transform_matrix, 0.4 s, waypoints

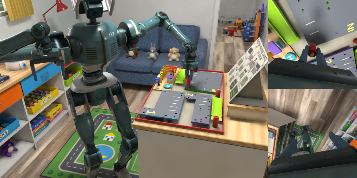R 239 -313 348, 0 -1 -100, -19 -98 1, 110. L 197 568 94, 1 0 -100, 100 3 1, 26. Base. Camera 1330 -485 800, -78 43 -46, 50 87 -3
right matrix: 0.981 -0.194 -0.004 0.239 -0.194 -0.981 -0.007 -0.313 -0.003 0.007 -1.000 0.348; gripper: 0.110
left matrix: -0.034 0.999 0.012 0.197 0.999 0.034 0.000 0.568 0.000 0.012 -1.000 0.094; gripper: 0.026
base: 0.000 0.000 0.000

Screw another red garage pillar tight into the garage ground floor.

right matrix: 0.981 -0.194 -0.004 0.239 -0.194 -0.981 -0.006 -0.312 -0.003 0.007 -1.000 0.347
left matrix: -0.032 0.999 0.011 0.197 0.999 0.032 0.000 0.568 0.000 0.011 -1.000 0.088; gripper: 0.018
